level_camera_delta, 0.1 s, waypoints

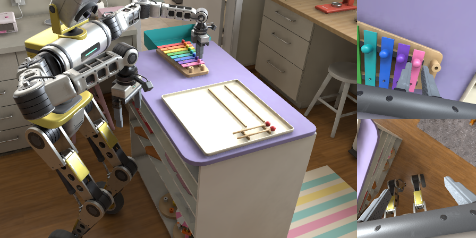R -146 701 1021, 0 100 0, -40 0 -92, 110. L 124 857 1789, 0 100 0, 40 0 -92, 21. Base. Camera 1719, 1 58 82, 100 -2 0

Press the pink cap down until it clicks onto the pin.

R500500500 L500500499501500499479 B499500500
